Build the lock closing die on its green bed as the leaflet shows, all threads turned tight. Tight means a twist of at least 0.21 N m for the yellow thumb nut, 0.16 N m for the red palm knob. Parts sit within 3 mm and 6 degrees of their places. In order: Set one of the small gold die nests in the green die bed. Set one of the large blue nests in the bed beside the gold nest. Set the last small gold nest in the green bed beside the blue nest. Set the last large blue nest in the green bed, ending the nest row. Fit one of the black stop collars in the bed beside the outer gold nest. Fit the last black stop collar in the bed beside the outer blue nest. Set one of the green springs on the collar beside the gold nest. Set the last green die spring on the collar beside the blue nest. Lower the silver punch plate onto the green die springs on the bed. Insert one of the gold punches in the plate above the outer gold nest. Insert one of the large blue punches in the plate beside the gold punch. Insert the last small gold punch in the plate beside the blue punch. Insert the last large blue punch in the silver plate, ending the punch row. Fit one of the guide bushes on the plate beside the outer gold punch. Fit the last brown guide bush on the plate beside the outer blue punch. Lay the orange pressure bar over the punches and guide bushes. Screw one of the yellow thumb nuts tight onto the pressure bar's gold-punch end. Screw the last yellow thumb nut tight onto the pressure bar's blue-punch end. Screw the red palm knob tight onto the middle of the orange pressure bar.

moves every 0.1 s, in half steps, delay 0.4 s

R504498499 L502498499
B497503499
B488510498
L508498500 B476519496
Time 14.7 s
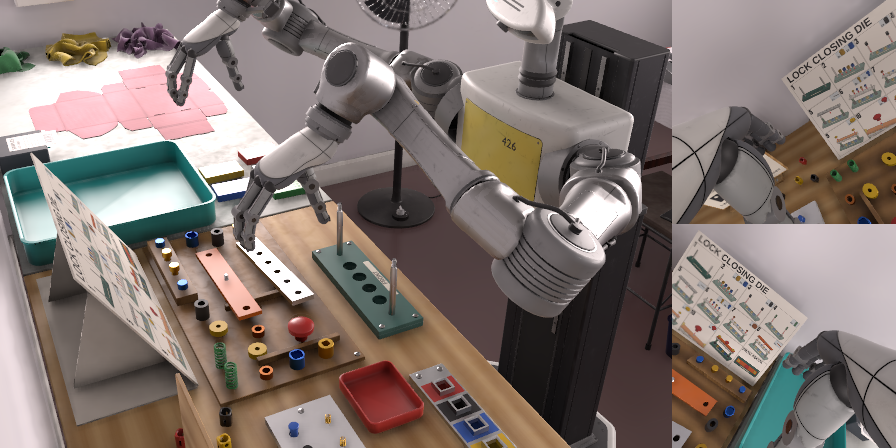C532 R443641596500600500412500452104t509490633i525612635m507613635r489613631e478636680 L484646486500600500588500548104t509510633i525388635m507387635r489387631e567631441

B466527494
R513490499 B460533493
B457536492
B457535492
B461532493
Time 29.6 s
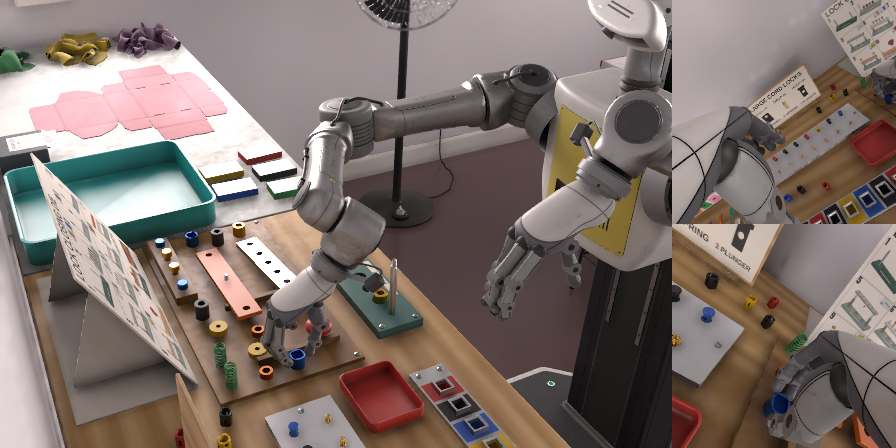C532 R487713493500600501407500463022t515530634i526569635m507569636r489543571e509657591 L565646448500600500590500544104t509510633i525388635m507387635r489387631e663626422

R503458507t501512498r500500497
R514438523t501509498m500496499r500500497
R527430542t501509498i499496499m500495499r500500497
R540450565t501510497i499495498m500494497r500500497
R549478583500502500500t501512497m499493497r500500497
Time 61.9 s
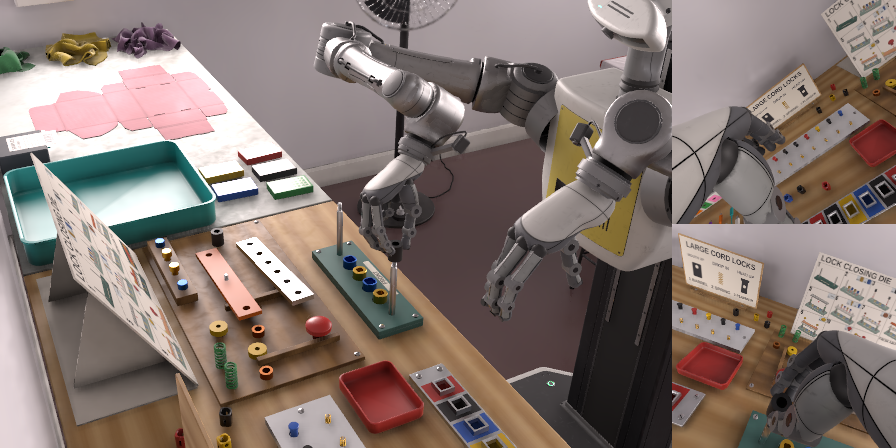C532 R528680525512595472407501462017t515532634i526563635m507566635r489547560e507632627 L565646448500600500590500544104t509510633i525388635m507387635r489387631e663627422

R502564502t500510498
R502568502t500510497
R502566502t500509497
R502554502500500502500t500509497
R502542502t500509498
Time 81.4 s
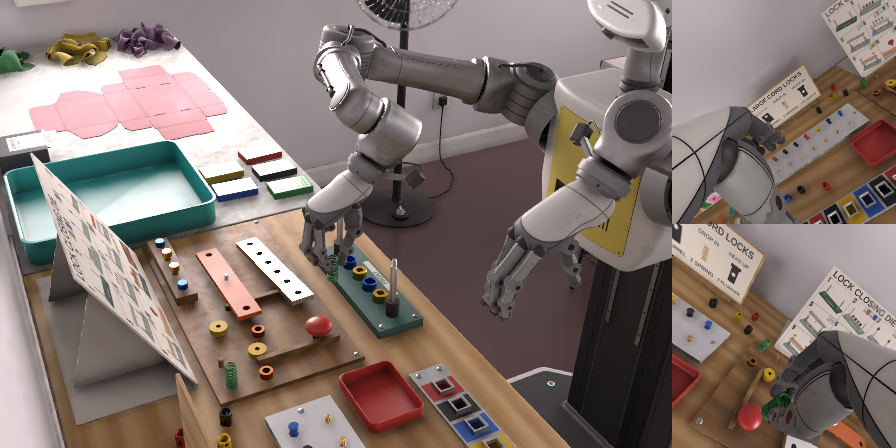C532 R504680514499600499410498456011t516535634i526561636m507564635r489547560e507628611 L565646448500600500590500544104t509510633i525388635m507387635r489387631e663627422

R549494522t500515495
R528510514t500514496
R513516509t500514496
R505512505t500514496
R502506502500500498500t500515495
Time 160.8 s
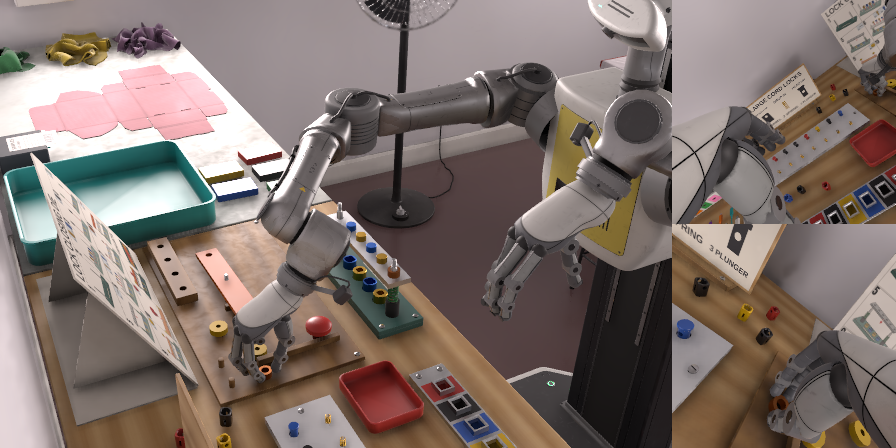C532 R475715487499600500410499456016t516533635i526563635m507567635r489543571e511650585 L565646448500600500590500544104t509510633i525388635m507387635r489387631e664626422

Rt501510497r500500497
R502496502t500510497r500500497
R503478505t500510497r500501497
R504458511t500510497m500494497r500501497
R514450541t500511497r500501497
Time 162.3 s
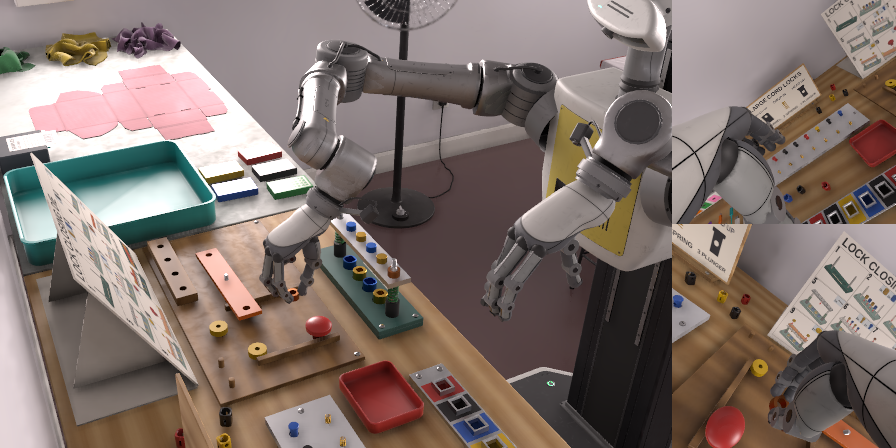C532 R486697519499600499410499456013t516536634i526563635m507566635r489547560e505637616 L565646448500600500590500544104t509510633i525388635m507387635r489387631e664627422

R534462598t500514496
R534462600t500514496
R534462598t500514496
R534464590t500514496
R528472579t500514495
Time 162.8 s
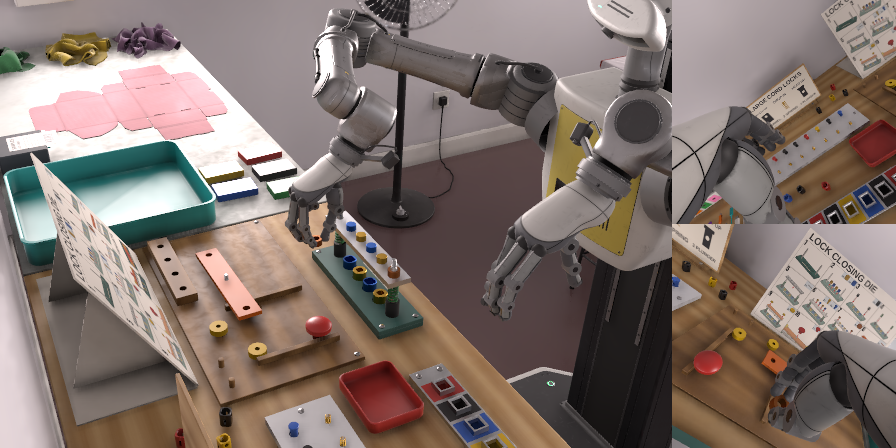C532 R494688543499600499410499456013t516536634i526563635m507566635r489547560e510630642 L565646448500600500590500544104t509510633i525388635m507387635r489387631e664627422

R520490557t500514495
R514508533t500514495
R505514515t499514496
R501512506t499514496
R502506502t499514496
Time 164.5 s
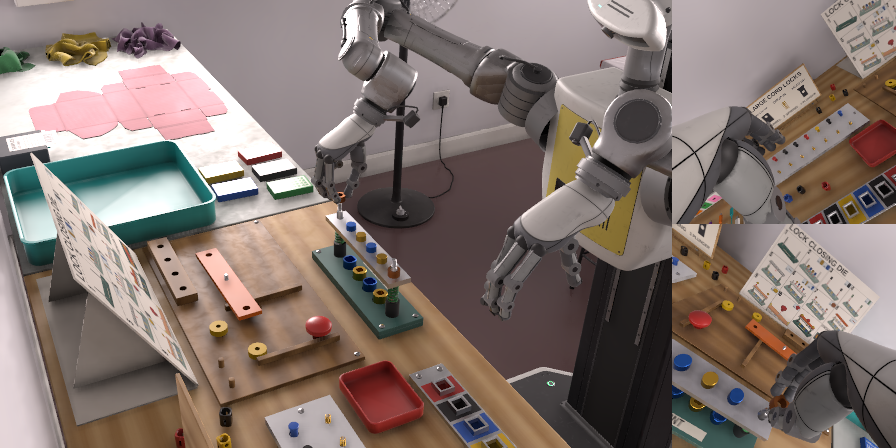C532 R505682572499600499410498456013t516536634i526563635m507566635r489547560e524625671 L565646448500600500590500544104t509510633i525388635m507387635r489387631e663627422

R502522502t499514496e496504497
R502522502t499514496
R502518502t499514496
R502512500t499514496
R502506500t499514496
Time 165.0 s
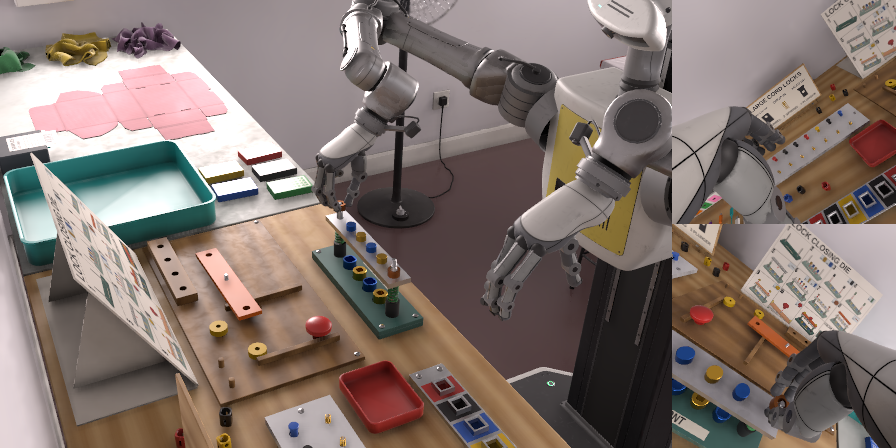C532 R505687572497600499410497456013t516536634i526563635m507566635r489547560e523627670 L565646448500600500590500544104t509510633i525388635m507387635r489387631e663627422

Rt498514496
Rt498514496
Rt498514496
Rt499511497i499496499m500493497
R502498502t499504499i500499500m500497499
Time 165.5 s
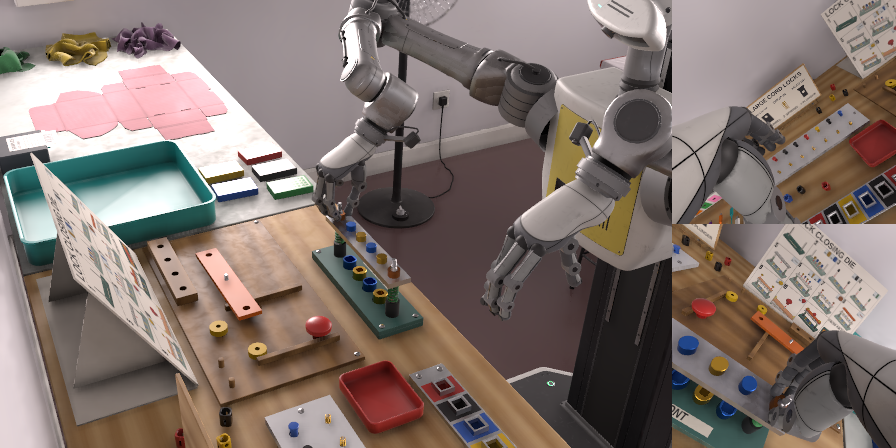C532 R505692572497600499410497456013t516536634i526563635m507566635r489547560e522628670 L565646448500600500590500544104t509510633i525388635m507387635r489387631e663627422

Rt500499500i500501500m500501500
R502498502
Rt500499500i500501500m500501500
Ri500501500
R502498500t500498500i500503500m500502500
Rt499496500i500503500m500504500
Rt500497500i500503500
Rt500501500i500501500m500499500r500498504
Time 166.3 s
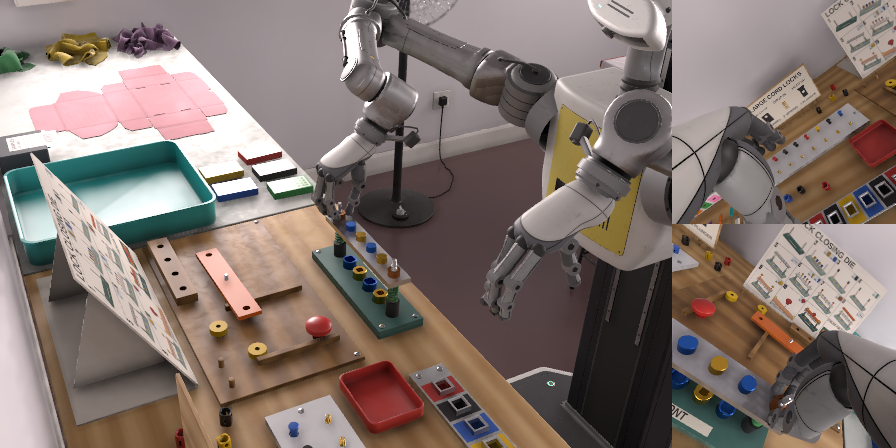C532 R505692572497600499410497456016t516534635i526565635m507568635r489547560e522628670 L565646448500600500590500544104t509510633i525388635m507387635r489387631e663627422

R502484502t500499500i500504500m500501500r500499505
R500464502t499495500i500507500m500505500r500499506
R483450493498500500500t499491500i500510500m500509500r500499506
R457448481498500498500t498489499i500511500m500511500r500499505
R432472471499498496500t498489499i500511500m500511500r500498504
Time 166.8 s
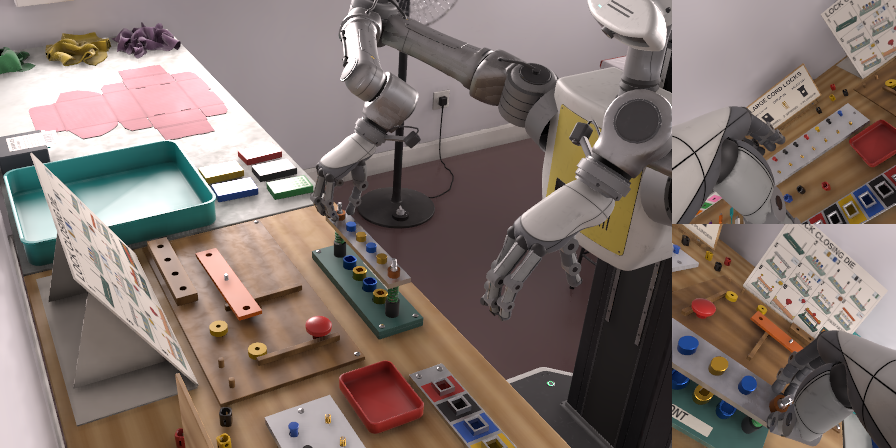C532 R505691572497600499410497456022t515531635i526568635m507570635r489546562e522628670 L565646448500600500590500544104t509510633i525388635m507387635r489387631e663627422

R417510464496498497500i500508500
R410534460496500497500
R410540462r500500501e468528453
R412542462496500499500e470530454
R412540461496500499500e469538449
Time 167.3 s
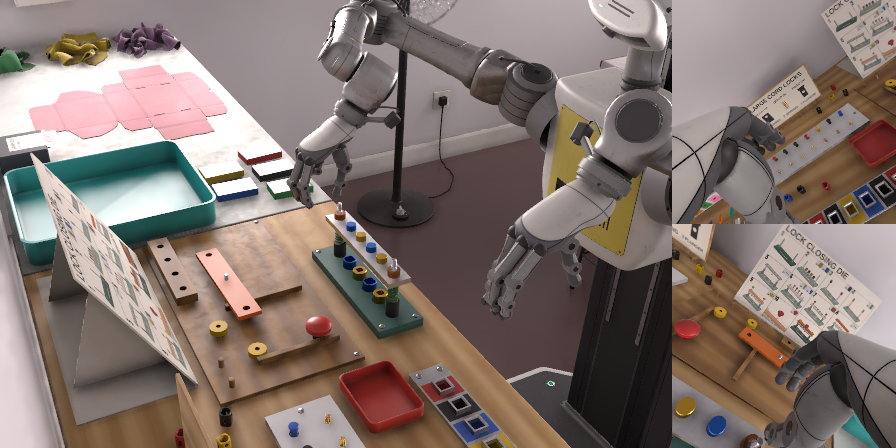C532 R496681568499600498410499455046t514520634i526581635m507582635r489544570e521626668 L565646448500600500590500544104t509510633i525388635m507387635r489387631e663627422

R410542460496500499500e469540441
R410544460496500499500e473540442
R421546466
R438552474498500500500
R461548482
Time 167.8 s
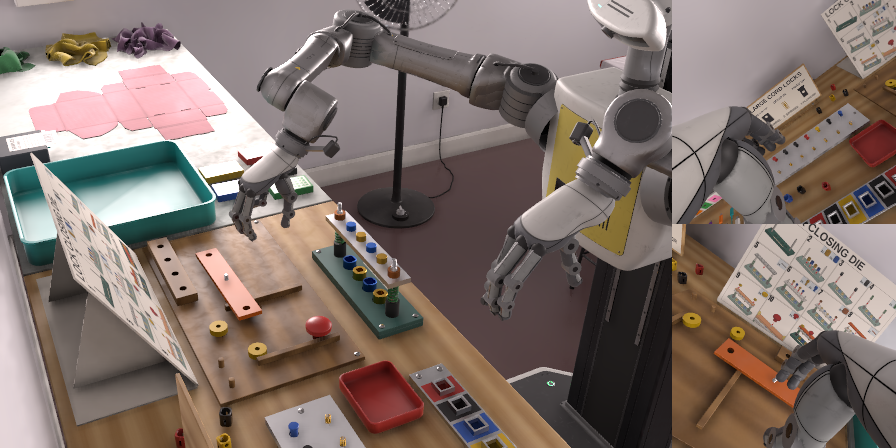C532 R469693556503600496411501455054t513516634i526586635m507586635r489544571e513635656 L565646448500600500590500544104t509510633i525388635m507387635r489387631e663626422

R483542493
R496530499
R500520502
R502510502
R502502500
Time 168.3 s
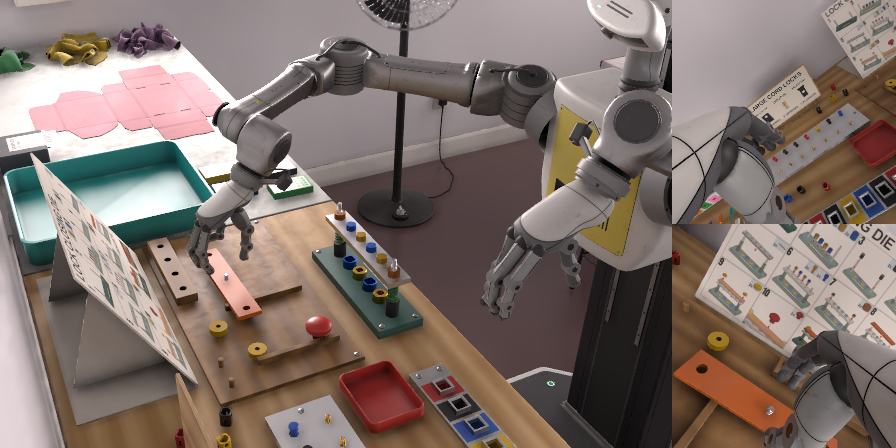C532 R452704548506600495411503455054t513516634i526586635m507586635r489544571e507645642 L565646448500600500590500544104t509510633i525388635m507387635r489387631e664627422

hold
hold
R502500502t500501500m500499500
R502508502t501504500i500496500m500496500
R502518500t501505500i500495500m500495500
R502522500m500495500
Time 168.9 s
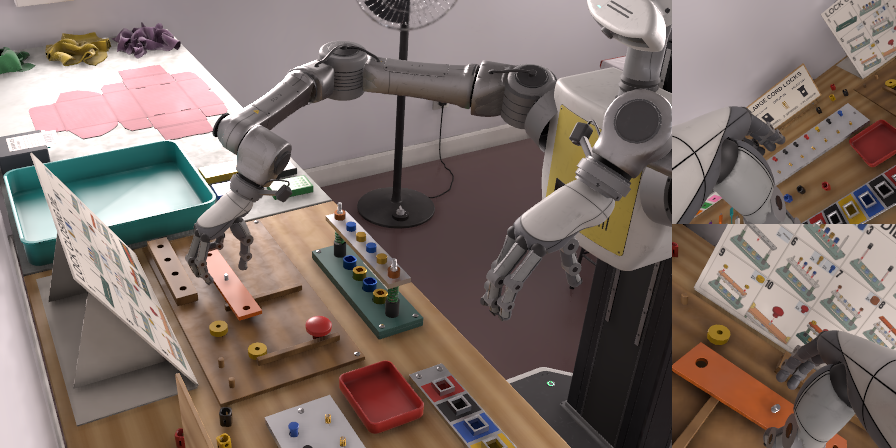C532 R451710548505600495411502455054t513516634i526586635m507586635r489544571e507647642 L565646448500600500590500544104t509510633i525388635m507387635r489387631e664627422

R502520502t501504500i500495500m500495500
R502512502i500495500m500495500
R502506500t500498500m500495500
Rt500499500i499500500m500499500
Rt501511498i499496499m500495498r500500498
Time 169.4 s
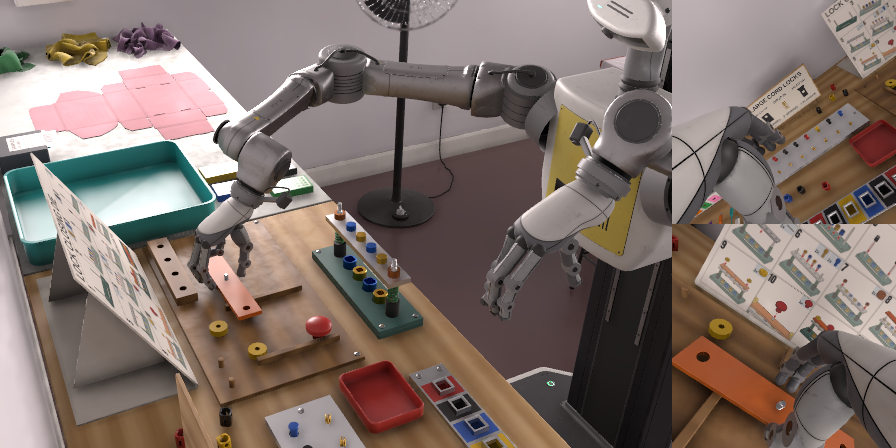C532 R451714548504600495411502455045t514520634i526581635m507581635r489544571e507649641 L565646448500600500590500544104t509510633i525388635m507387635r489387631e664627422

Rt502524496i499491498m499492497r500500497
Rt503530493i499487497m499488496r500500497
R502494502t502528493r500500497
R502476502t502528493i498485497m500485496r500500497
R508452502t502528492r500500497
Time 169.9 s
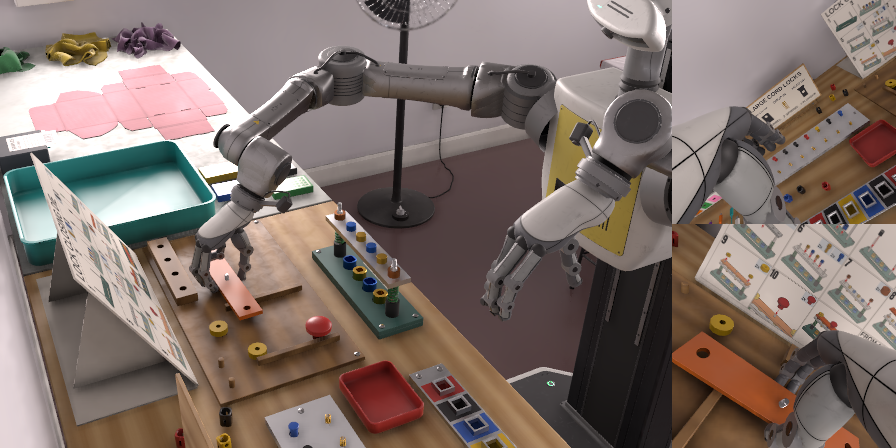C532 R451715548504600495411502455042t514520634i525578635m507577635r489544571e507650641 L565646448500600500590500544104t509510633i525388635m507387635r489387631e664627422

R535434501500500502500t502528492r500500497
R561426502t502529492m499486495r500501497
R585434502502500502500t502528492r500501497
R599448503t502528492r500501497
R604456502504502501500t502528492
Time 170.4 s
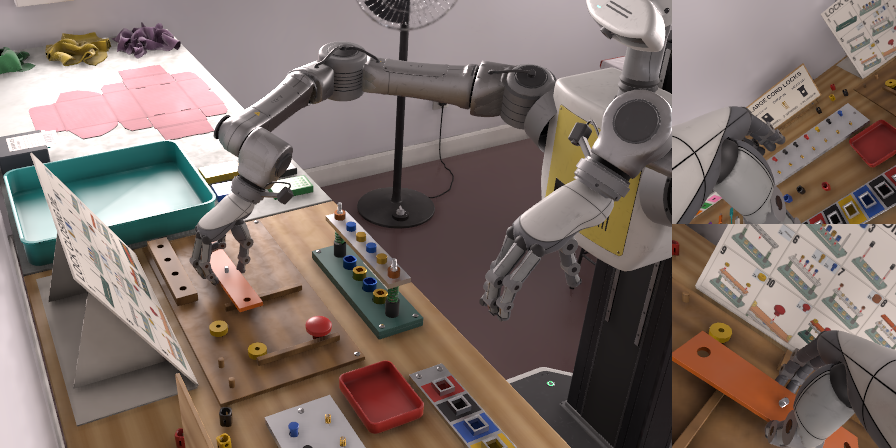C532 R453709548504600495411501455038t514522634i525577635m507577636r489544566e507647642 L565646448500600500590500544104t509510633i525388635m507387635r489387631e664627422

R604456502t502528492r500501498
R606454502504500499500t502528492
R606454502t502528492r500502499
R606456502504500501500t502528492e505462487
R604456502t502528492e504460480
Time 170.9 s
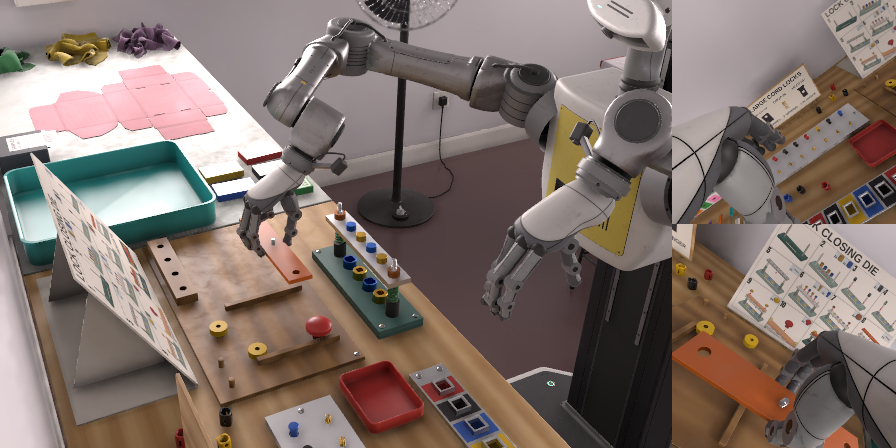C532 R474695548501600495410499456038t514522634i525577635m507577636r489545562e510636648 L565646448500600500590500544104t509510633i525388635m507387635r489387631e664627422

R596460500t502528492e505462476
R583468502504500499500t502528492e501472474
R560486504t502528492
R536504501t502528492
R516512501t502528492
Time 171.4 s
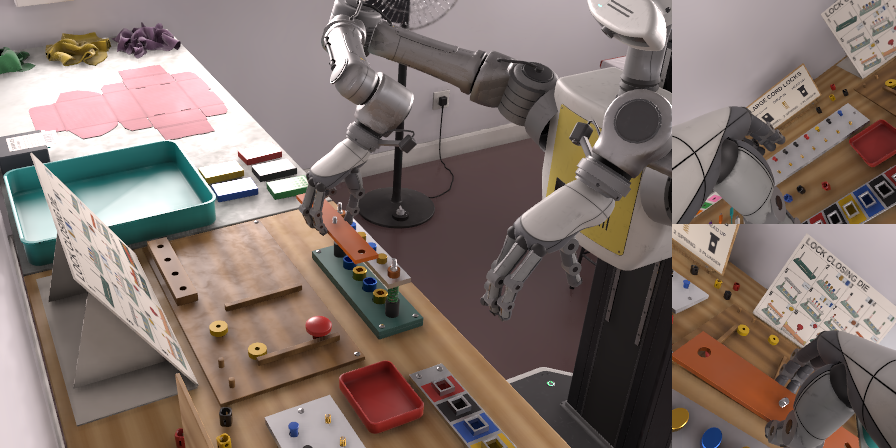C532 R505682548500600498410499456038t514522634i525577635m507577636r489547560e512626647 L565646448500600500590500544104t509510633i525388635m507387635r489387631e663626422

R506512503t501528492
Rt501528492
Rt501528492
Rt501528492
R502498500t501528492
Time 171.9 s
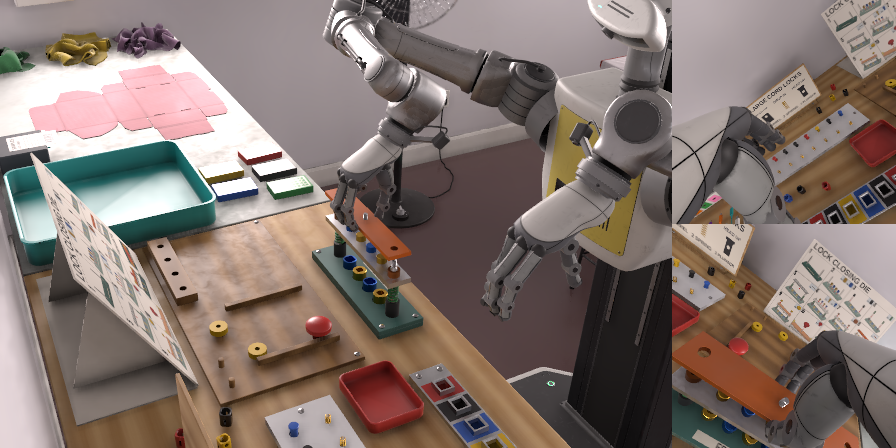C532 R516682548500600499410500456038t514523634i525577635m507577636r489547560e512623643 L565646448500600500590500544104t509510633i525388635m507387635r489387631e663627422

Rt501528492
R502502502500500502500t501528492
R502506502498498502500t501528492
R502508502t501528492
R502510502t501528492
R502512502t501528492
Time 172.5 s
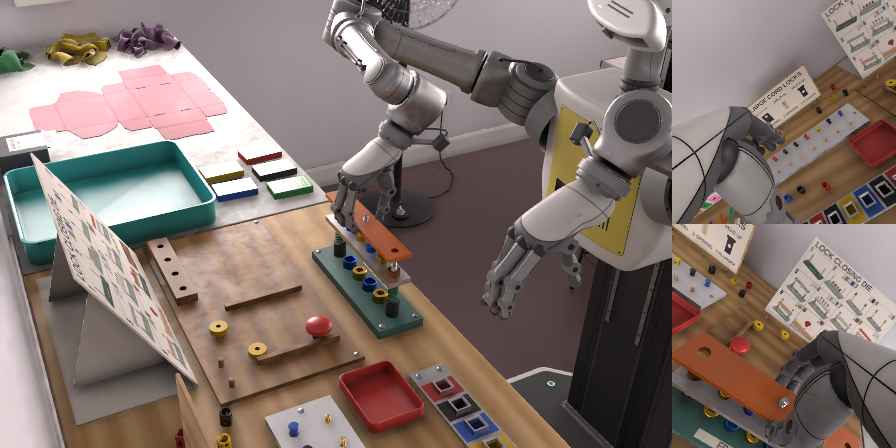C532 R516683548501600500410500456038t514522634i525577635m507577636r489547560e512623643 L565646448500600500590500544104t509510633i525388635m507387635r489387631e663627422

R502514502t501528492
R502516502t501528492
R502516502t501528492
R502512502t501528492
R502508502t501528492
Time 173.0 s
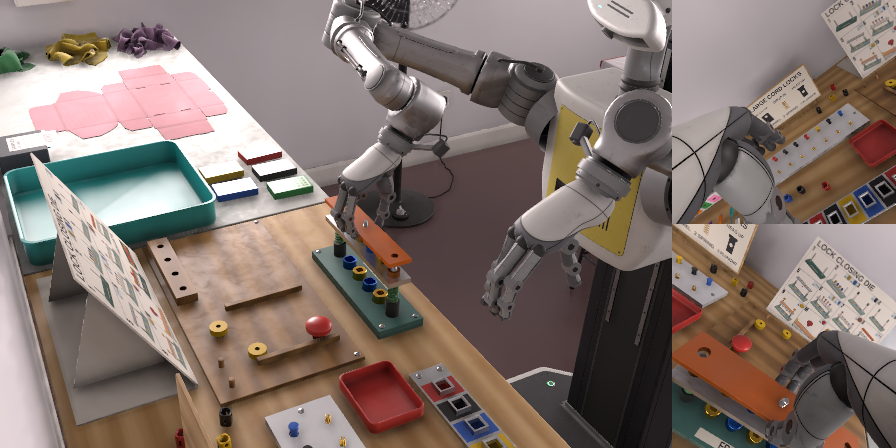C532 R516685548500600499411499455038t514522634i525577635m507577636r489547560e511625643 L565646448500600500590500544104t509510633i525388635m507387635r489387631e663627422

Rt501528492
Rt500528492
Rt500528492
Rt500528492
R502500502t500522495i499489498m500489497
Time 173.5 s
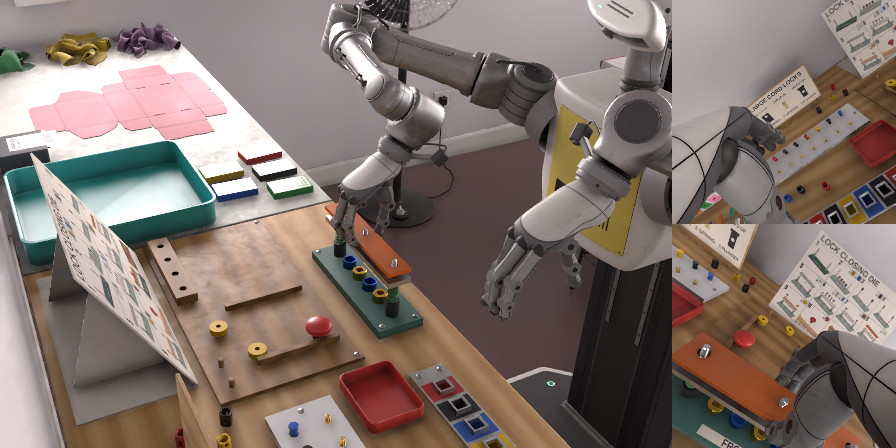C532 R516690548500600499411499455038t514522634i525577635m507577636r489547560e510627642 L565646448500600500590500544104t509510633i525388635m507387635r489387631e663627422

R502498502t500507499i500496499m500496499
Rt500499500i500501500m500501500
hold
Ri500501500m500501500
Rt500499500i500501500
Rt500498500i500503500m500503500
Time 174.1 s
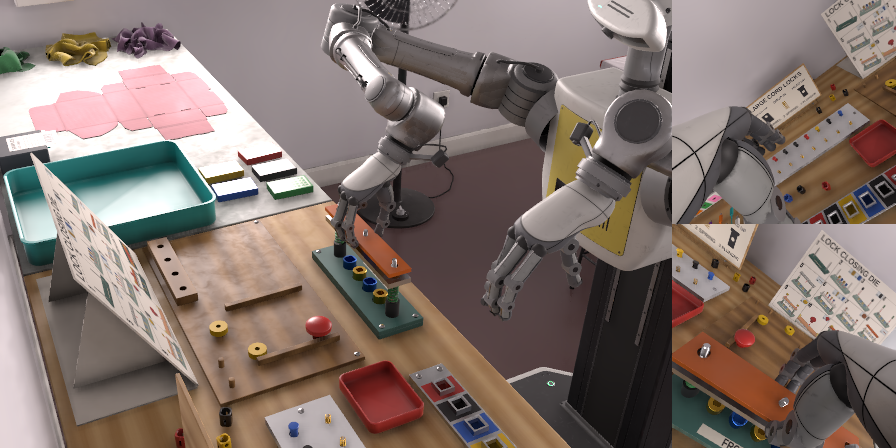C532 R516690548500600499411499455040t514522634i525577636m507577636r489547560e510627642 L565646448500600500590500544104t509510633i525388635m507387635r489387631e663627422

R502494502
R500478500t500498500
R495462495t500500499r500498505
R476462475500502500500t500501500m500500499r500497507
R456472453500504500500r500497507
R441496438500506500500r500499506
R434514430500506500500
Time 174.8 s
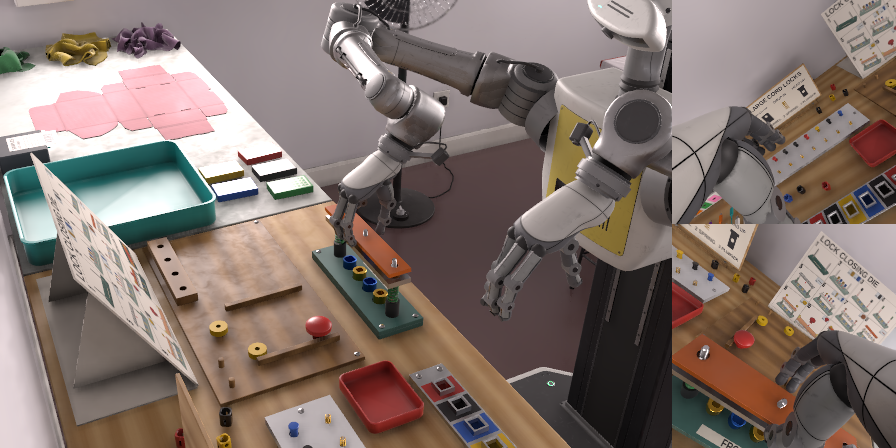C532 R516688548500600499411499455047t513519634i525582636m507582636r489547560e511626643 L565646448500600500590500544104t509510633i525388635m507387635r489387631e663627422

R434522428500506502500r500500503
R434524430498506502500
R432524430498506502500
R432524430500508502500
R432524428499508504500
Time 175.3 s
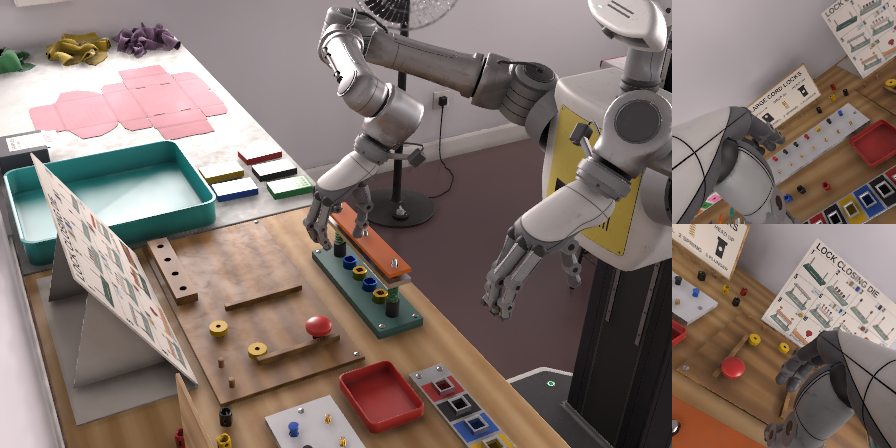C532 R503684535501600500409501459046t513519634i525582636m507581635r489544570e508627631 L565646448500600500590500544104t509510633i525388635m507387635r489387631e663627422

R434524428497506504500
R436530433498506502500
R440540440500506502500
R456552455499504504500
R473558472497502504500
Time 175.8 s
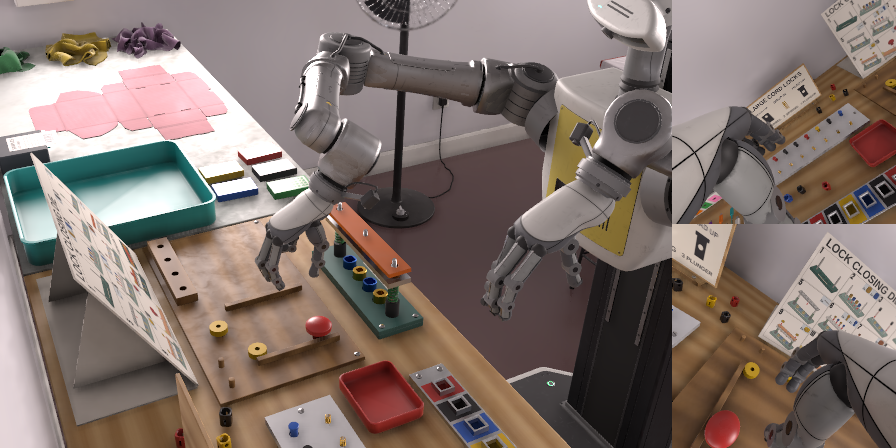C532 R484691515501600500406501465046t513519634i525582636m507582635r489544571e506634612 L565646448500600500590500544104t509510633i525388635m507387635r489387631e663627422

R488548489
R496534499
R502522502
R502514502
hold
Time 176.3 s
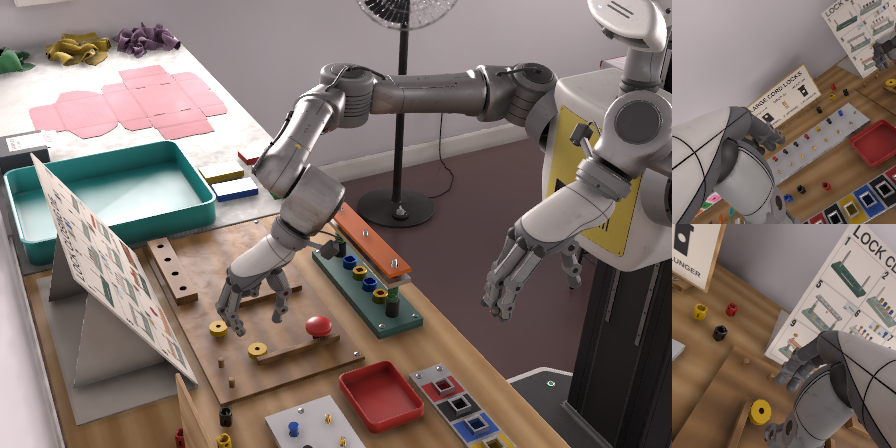C532 R471703500501600500405501469046t513519634i525582636m507582635r489544571e508643595 L565646448500600500590500544104t509510633i525388635m507387635r489387631e663627422

hold
R502498502
hold
R502500502t500502500i500498500m500499500
R502510502t501505500i500495500m500496500
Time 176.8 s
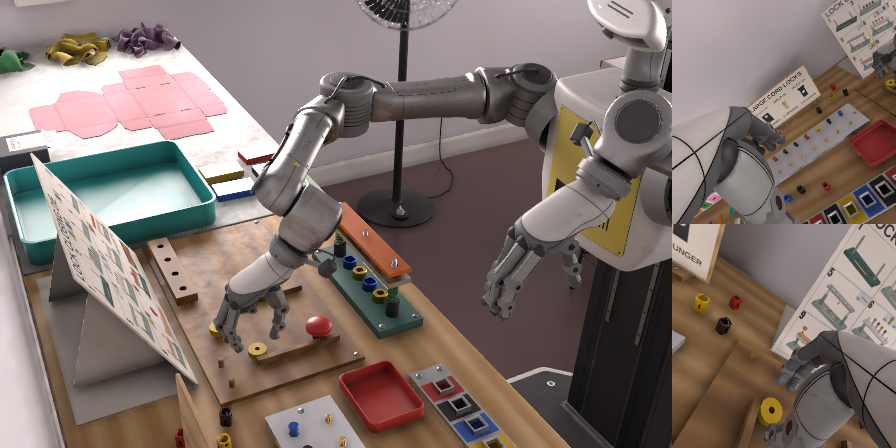C532 R470709499500600500405500469046t513519634i525582636m507582635r489544571e508646594 L565646448500600500590500544104t509510633i525388635m507387635r489387631e664627422

R502520502i500495500
R501522504t501504500i500494500m500496500
R501518504t501504500i500494500m500496500
R502512502i500494500m500496500
R502506502t501504500i500494500m500496500
Rt501504500i500494500m500496500
Ri500494500m500496500
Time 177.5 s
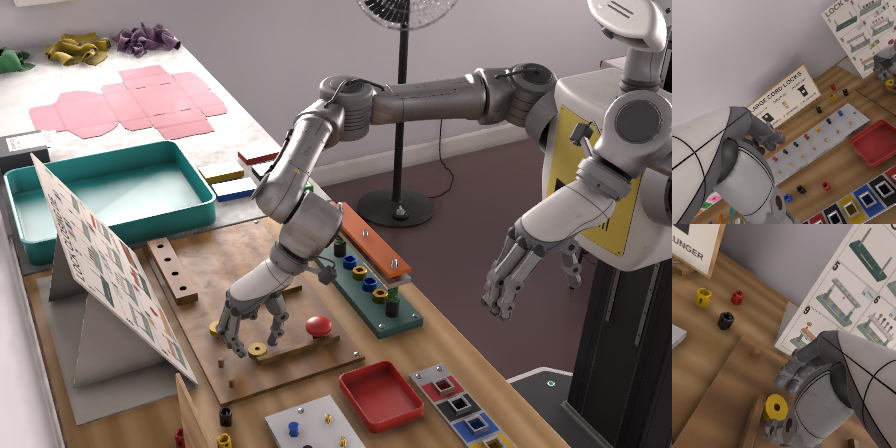C532 R470713499500600500405500469037t514524634i525576636m507578635r489544571e508648594 L565646448500600500590500544104t509510633i525388635m507387635r489387631e663627422

Rt500499500i500499499m500496500
Ri500500499m500496500
Rm500495500
Rt501505500i500497500m500500499
Rt501511498i499494499m500498499r500500498
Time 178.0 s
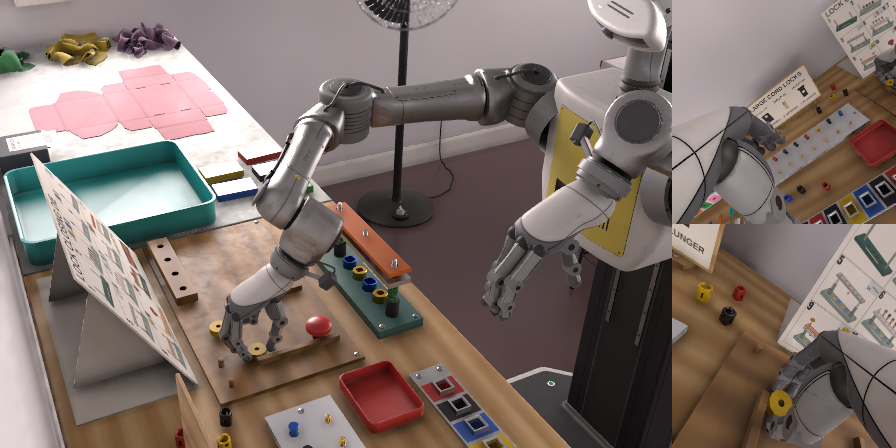C532 R470715499500600500405500469027t515528634i526569636m507572635r489544571e508649594 L565646448500600500590500544104t509510633i525388635m507387635r489387631e664627422

Rt502516497i499492499m500497498r500500497
Rt501512497i499494498r500500497
R500496502t501510497r500500497
R502480502t501510498r500500497
R509458506t501510498r500500497
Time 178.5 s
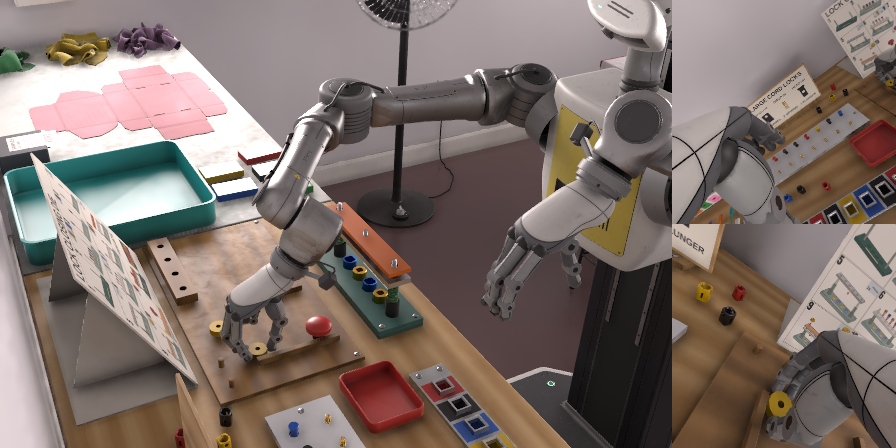C532 R470715500500600500405500469025t515527634i526568636m507570635r489544571e508649594 L565646448500600500590500544104t509510633i525388635m507387635r489387631e664627422

R535446517500498500500
R563444531500496500500t501510498r500501497
R580446538500494500500t501511498
R588448541t501512497i499493498m500495498r500501497
R590450542502494498500t501514497i499492498r500501498
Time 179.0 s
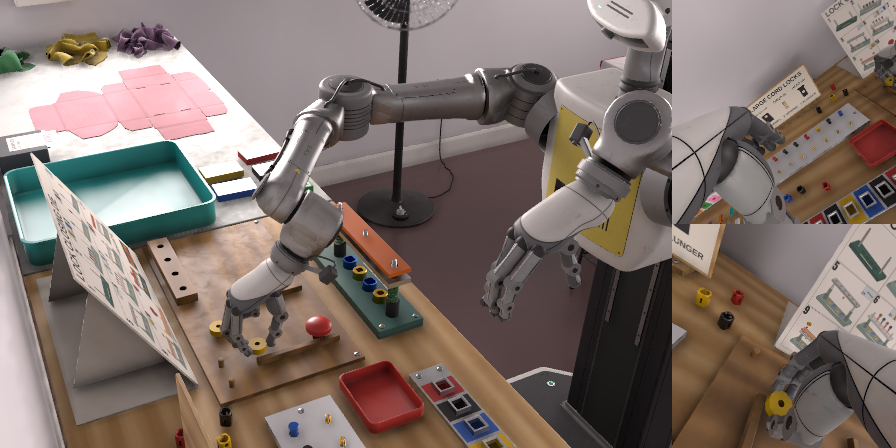C532 R470712500500600500405500469024t515528634i526568635m507569635r489544566e508646595 L565646448500600500590500544104t509510633i525388635m507387635r489387631e664627422

R590450542502494498500t501515496m500494498r500501498
R590448542500494498500t501514496i498492498r500501499
R590448542500494498500t501514496r500501499
R590450542503494496500t501514497
R588450539503494496500t501514497
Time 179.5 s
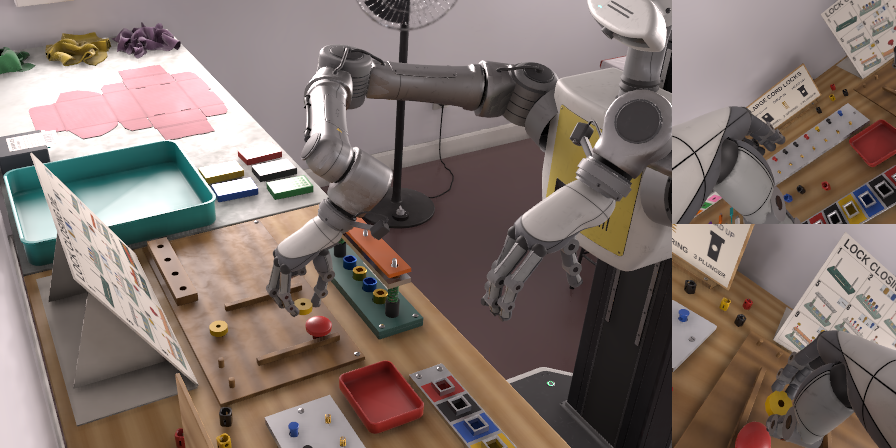C532 R492697509499600499407499464024t515528634i526568635m507569635r489545562e507635605 L565646448500600500590500544104t509510633i525388635m507387635r489387631e664627422

R581454536502494498500t501514497i499491497
R569462532t501514496
R550482524502498498500t501514496
R531504516500498498500t501514497
R517514509500498498500t501512497i498493498m499496498
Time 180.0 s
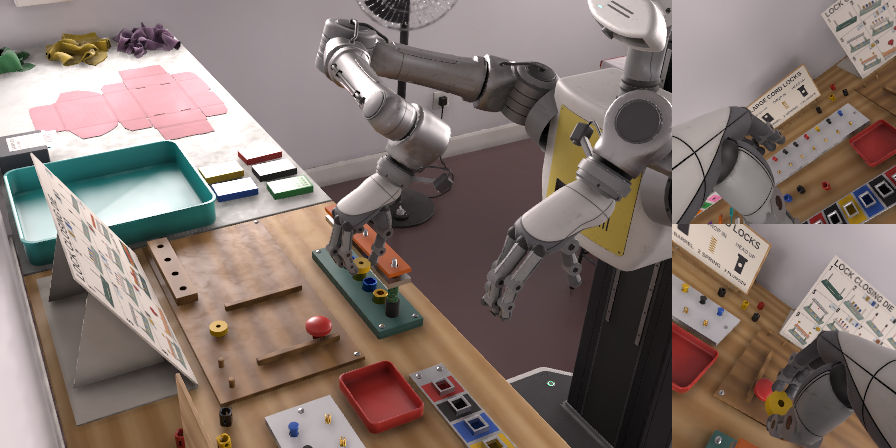C532 R516683519499600499409499459024t515528634i526568636m507569635r489546560e508624612 L565646448500600500590500544104t509510633i525388635m507387635r489387631e663627422

R505512505t501510498i499494499m499497499
Rt501510498
R502500502t501510498i499494498
Rt501510498
Rt501510498
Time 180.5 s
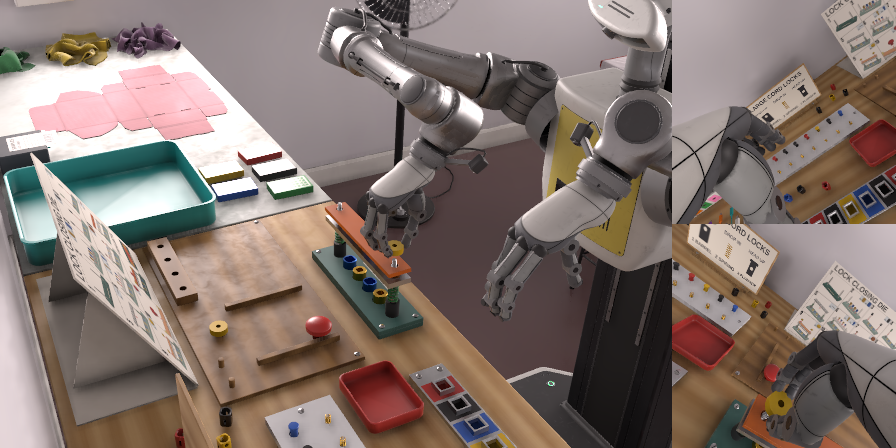C532 R527680525500600500410499456024t515528634i526567635m507569635r489546560e509621612 L565646448500600500590500544104t509510633i525388635m507387635r489387631e663627422

Rt501510498
Rt500510498
R502500502t500510498
R501502504498500502500t500510498
R503504505t500510498
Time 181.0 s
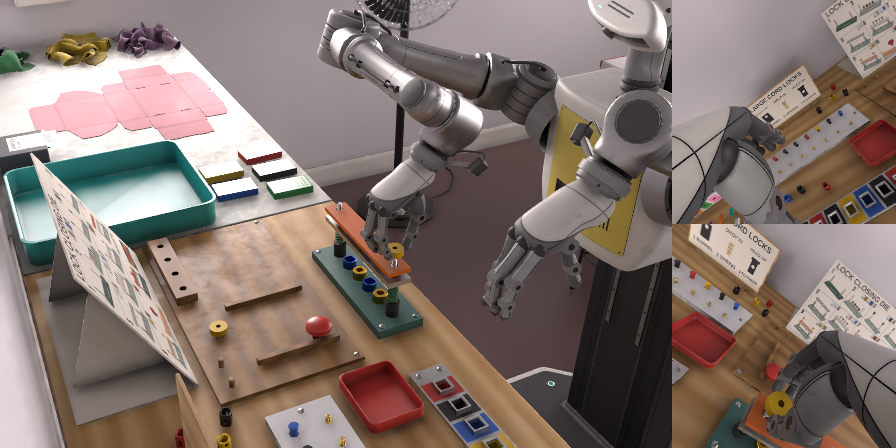C532 R528681525500600500410500456024t515528634i526568635m506569635r489546560e509621612 L565646448500600500590500544104t509510633i525388635m507387635r489387631e663627422

R502504502498500502500t500510498
R502504502t500510498
R502506502t500510498
R502508502t500510498
R502508502t500510498
R501508504t500510498
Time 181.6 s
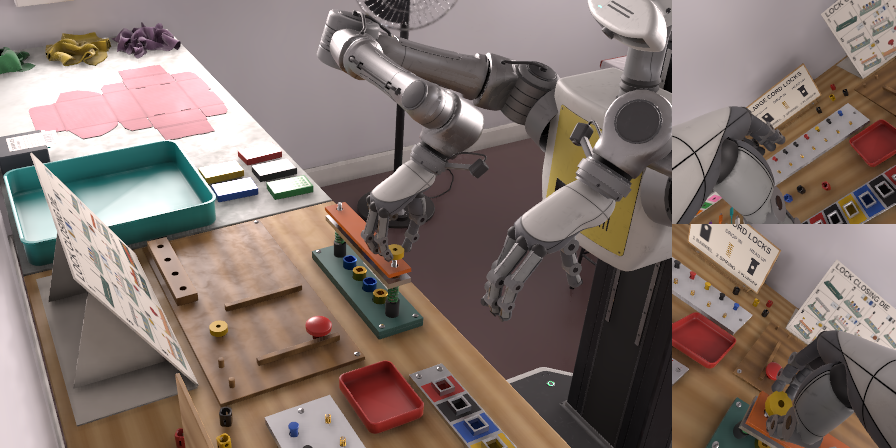C532 R528682525499600499410499456024t515528634i526568635m506569635r489546560e509622612 L565646448500600500590500544104t509510633i525388635m507387635r489387631e663627422

R502508502t500510498
R500506502t500510498
Rt500510498
R502500502t500512497i499493498
Rt500514497m500496499
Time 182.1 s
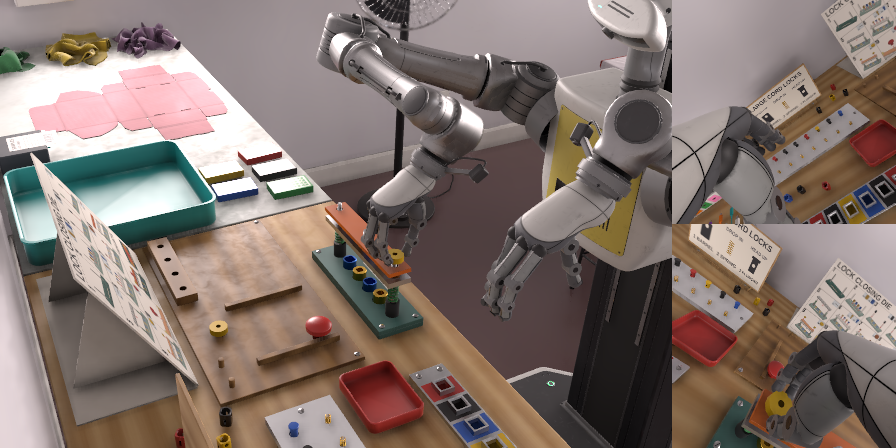C532 R528685525499600499410498456024t515528634i526568635m506569635r489546560e509623612 L565646448500600500590500544104t509510633i525388635m507387635r489387631e663627422

Rt500512497
Rt500506499i499496499m500498499
R500498502t500501500i500499500m500500499
Rt500499500i500501500m500501500
R502498502m500501500
Rt500499500i500501500m500501501
R502500502502500498500i500501500m500502500
R502502513t499496500i500505500m500505500
R506500534t499496500i500508500m500506500r500498505
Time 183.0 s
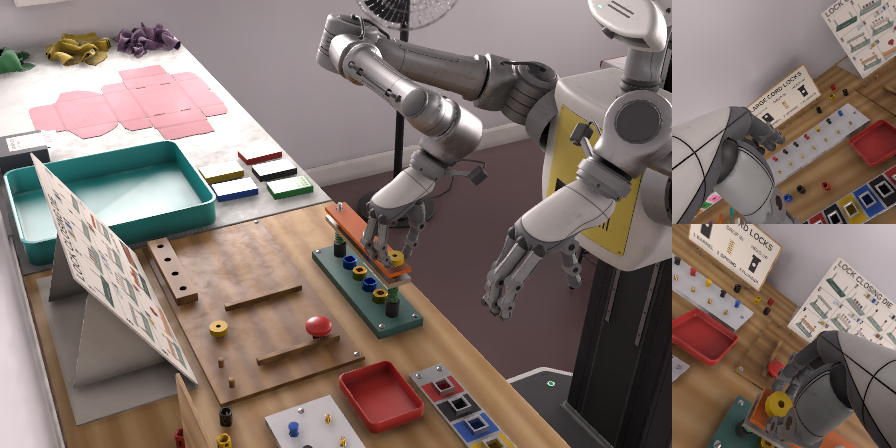C532 R528685525499600499410498456027t515526634i526569635m506570635r489546560e509623612 L565646448500600500590500544104t509510633i525388635m507387635r489387631e663627422

R513498549t500497500i499508500m500505500
R521498551t500501500i498503499r500499507
R529500538t500501500i498496499r500499506
R539500518502500498500i499491499r500499505
R544498494i500490499r500499503
R540498473i501491499r500500502
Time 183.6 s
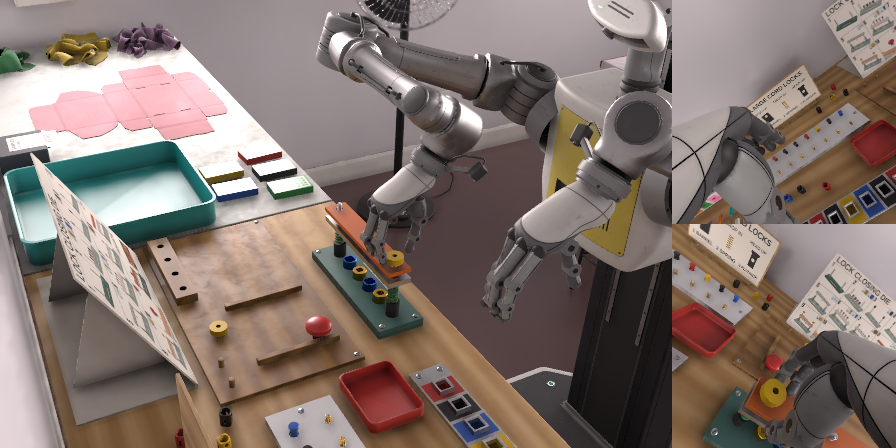C532 R528685529500600499410499456039t514523634i527580636m506576635r489545563e509623616 L565646448500600500590500544104t509510633i525388635m507387635r489387631e663627422

R532498459i503494499r500500501
R521500455i502500500
R509502455i501502501m501504502
R492504456i500503501m502508503
R475504469i500503501m502510503
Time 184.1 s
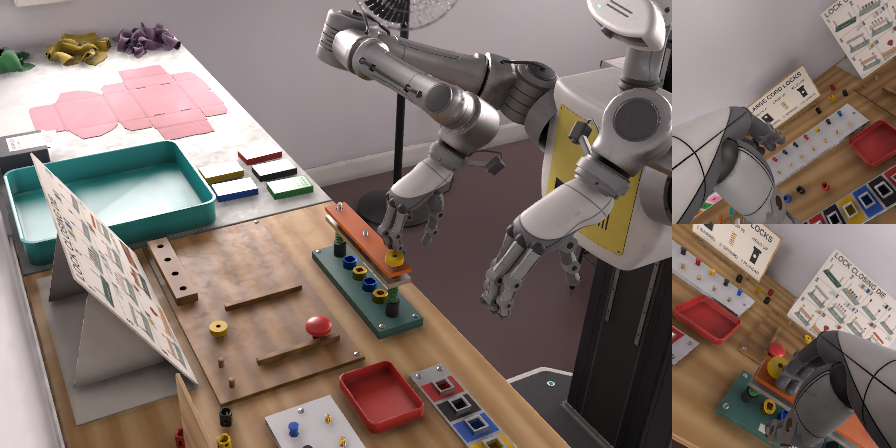C532 R537685533500600500410500457036t514523634i524574634m506577635r489543571e509621612 L565645449500600500590500544104t509510633i525388635m507387635r489387631e663627422

R461502490m502510502
R459500512m501507501
R469498533m500504501
R477498542m499501501
R481498545m498497500
